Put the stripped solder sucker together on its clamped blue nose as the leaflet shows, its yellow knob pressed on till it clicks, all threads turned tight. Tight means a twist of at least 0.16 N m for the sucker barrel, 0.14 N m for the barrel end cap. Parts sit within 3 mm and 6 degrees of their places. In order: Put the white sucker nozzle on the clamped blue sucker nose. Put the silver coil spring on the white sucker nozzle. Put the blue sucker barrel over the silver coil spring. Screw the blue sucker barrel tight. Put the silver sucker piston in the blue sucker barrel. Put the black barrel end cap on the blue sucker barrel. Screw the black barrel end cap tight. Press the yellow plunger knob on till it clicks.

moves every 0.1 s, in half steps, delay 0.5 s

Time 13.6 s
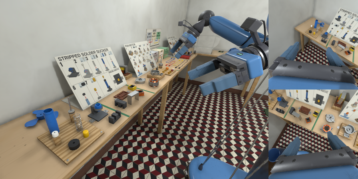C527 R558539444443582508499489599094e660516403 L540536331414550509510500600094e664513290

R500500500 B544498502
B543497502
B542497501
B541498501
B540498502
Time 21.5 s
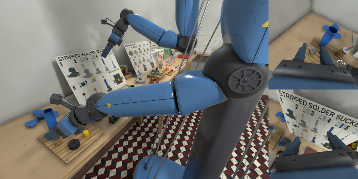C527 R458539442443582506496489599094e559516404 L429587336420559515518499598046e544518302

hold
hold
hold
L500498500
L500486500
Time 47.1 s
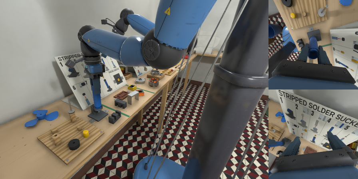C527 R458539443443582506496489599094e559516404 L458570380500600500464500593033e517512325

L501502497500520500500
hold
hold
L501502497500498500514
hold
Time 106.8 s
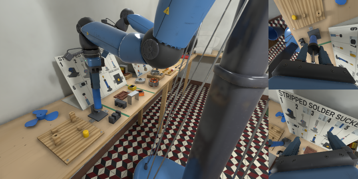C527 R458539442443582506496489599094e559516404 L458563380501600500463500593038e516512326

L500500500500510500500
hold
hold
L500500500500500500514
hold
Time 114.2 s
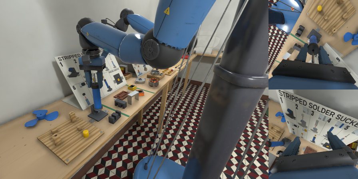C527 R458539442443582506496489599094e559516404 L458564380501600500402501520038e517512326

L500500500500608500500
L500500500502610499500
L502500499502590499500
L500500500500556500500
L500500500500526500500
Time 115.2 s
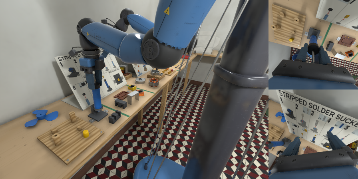C527 R458539442443582506496489599094e559516404 L458564380500600500547500588038e517512326

L500500500500504500500
hold
hold
L500496500501500502500
L500482500502500506500
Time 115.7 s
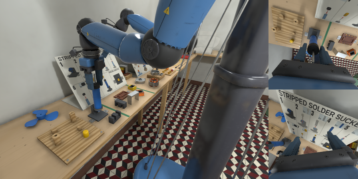C527 R458539442443582506496489599094e559516404 L458564380500600500550500587059e517512326

L498464501506498511500
L496436501511496517500
L494414500513494525500
L495420491517492528500
L498442477517492530500
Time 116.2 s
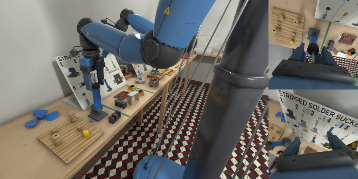C527 R458539442443582506496489599094e559516404 L458563380499600500551500586060e517512326

L504486454516492532500
L507526431514492533500
L509546420514492533500
L512550417516492532500
L512552417516494532500
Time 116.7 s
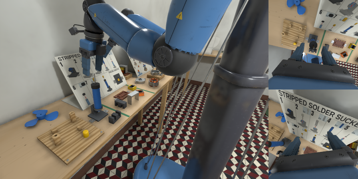C527 R458539443443582506496489599094e559516404 L457545379478597512546500589060e523514321

L511558421514494533500
L509570433511494530500
L507584449509494524500
L506594464507494519500
L504598475506496515500
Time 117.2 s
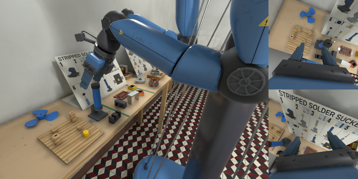C527 R458539442443582506496489599094e559516404 L460553360449583522540500592060e546518298

L501588480504498511500
L501572485503498509500
L503550490502498506500
L504530494501500504500
L501512497
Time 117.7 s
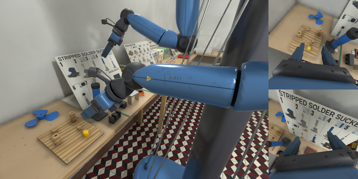C527 R458539442443582506496489599094e559516404 L462574345431567526535500594060e565513286

hold
L500500500
hold
L500502500500500500488
L492506503
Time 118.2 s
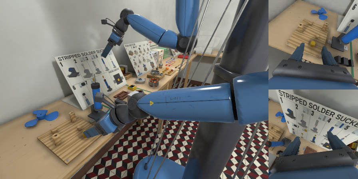C527 R458539442443582506496489599094e559516404 L462589342426562527534500594060e564513288

L481512505
L471518508
L466524512
L468526512
L470524511
L479518508
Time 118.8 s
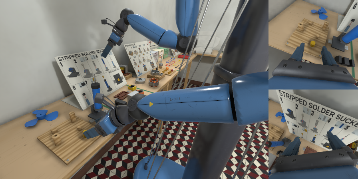C527 R458539442443582506496489599094e559516404 L461590342426562527534500594053e563514289

L487510505
L494506502
hold
hold
hold
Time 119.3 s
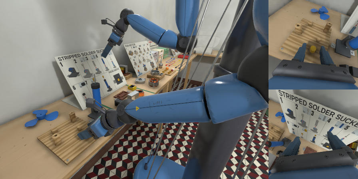C527 R458539442443582506496489599094e559516404 L453596345426562527534500594048e554516295

L500500500500500500464
hold
hold
hold
hold
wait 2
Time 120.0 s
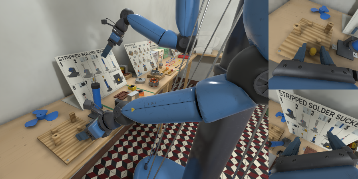C527 R458539442443582506496489599094e559516404 L451598346426562527534500594048e552517297

hold
L502490499
L501476502
L501452508
L503424520500504500500
L505406530500508500500
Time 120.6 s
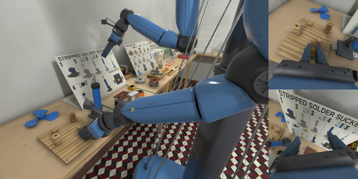C527 R458539442443582506496489599094e559516404 L451598346426562527534500594021e552517297

L505402537500510500500
L506402538500510500500
L504400539500510500500
L504402539500508500500
L504402541500508500500
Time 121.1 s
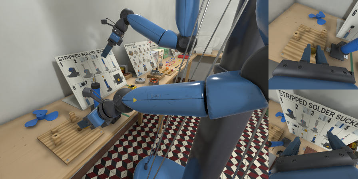C527 R458539442443582506496489599094e559516404 L452585349427562528536500593021e556516294

L505410537500510500500
L505424530500508500500
L503442525503506501500
L502462516
L500480506500502500500
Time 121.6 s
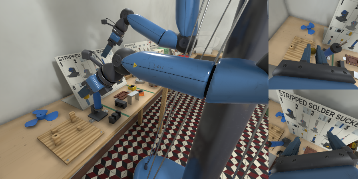C527 R458539442443582506496489599094e559516404 L453555360430562535544500590021e557515290

L499492503
hold
hold
hold
L504498516500504500500
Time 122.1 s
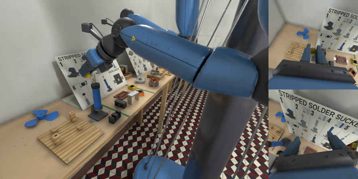C527 R458539442443582506496489599094e559516404 L454541366431562539549500587021e555516291

L505498532500508500500
L507500553500512500500
L508502563500516500500
L509502554500514500500
L507506536502510499500
L504510518
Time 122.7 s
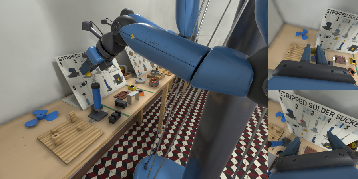C527 R458539442443582506496489599094e559516404 L454541368432562540551500586021e554516292

L502516506
L502516499
L502514499
L500508500
hold
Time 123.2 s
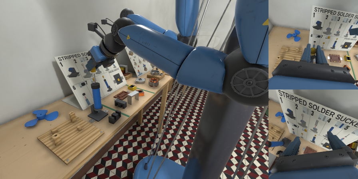C527 R458539443443582506496489599094e559516404 L456542381437562547560500580021e548517296

hold
hold
L500508500
L500516500
L500520500
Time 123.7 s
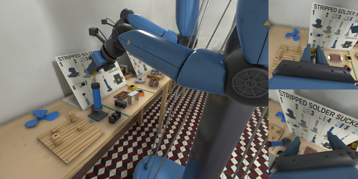C527 R458539442443582506496489599094e559516404 L456545382437561547560500580021e548517296

L502524499
L501524497
hold
L499522498496500495500
hold
hold
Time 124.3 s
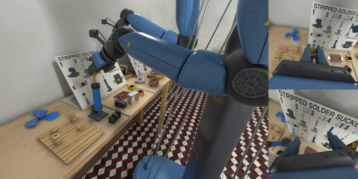C527 R458539442442582506496489599094e559516404 L456546382436560548560499580021e548517296

L501514497
L501504497
L499494498
L499482498
L500476500
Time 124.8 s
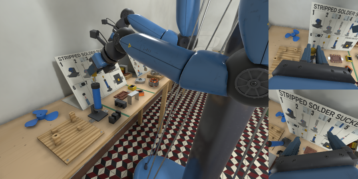C527 R458539442442582506496489599094e559516404 L456547382436560548560500580021e548517296

L502480499
L502488499
hold
hold
L500504500
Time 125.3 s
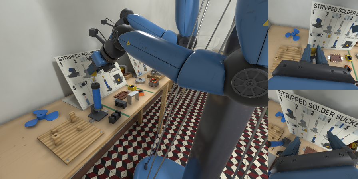C527 R458539443443582506496489599094e559517404 L456545382437562547560500580021e548517296

L500512500
L502520499
L502518499
L502512499
hold
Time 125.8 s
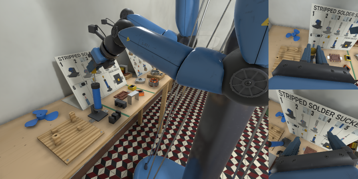C527 R458539442443582506496489599094e559516404 L456543382437562547560500580021e547517296

hold
L500500500500500500539
hold
hold
hold
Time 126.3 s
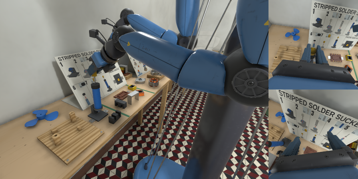C527 R458539442443582506496489599094e559516404 L456547382437561547560500580021e548517296

hold
hold
L502498499
L506492493
L517486487
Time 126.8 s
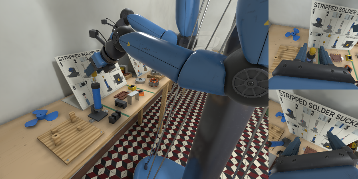C527 R458539442443582506496489599094e559516404 L456547382437562547560500580049e548517296

L532474476
L544462464
L555460458
L557466458
L548472463
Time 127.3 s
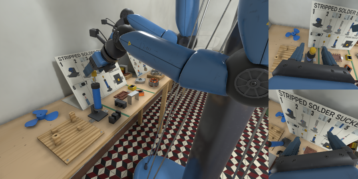C527 R458539442443582506496489599094e559516404 L457546381437562547560500580060e548517295

L538480471
L525488480
L513492489
L507496495
hold
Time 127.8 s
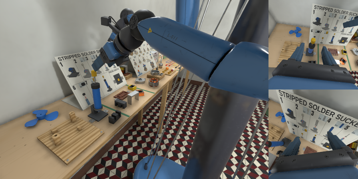C527 R458539442443582506496489599094e559516404 L471536371437562547560500580060e557514284

hold
hold
hold
hold
hold
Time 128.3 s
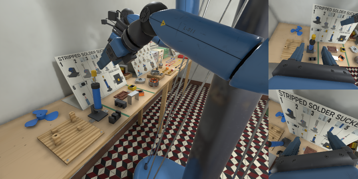C527 R458539442443582506496489599094e559516404 L476534367437562547560500580060e561511277

hold
hold
hold
hold
hold
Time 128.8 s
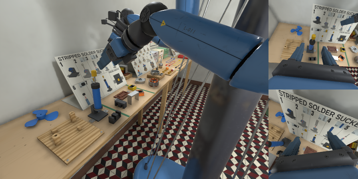C527 R458539442443582506496489599094e559516404 L476534367437562547560500580060e561511277

hold
hold
hold
hold
hold
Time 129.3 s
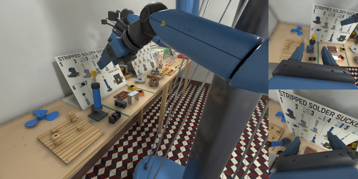C527 R458539442443582506496489599094e559516404 L476534367437562547560500580060e561511277

done
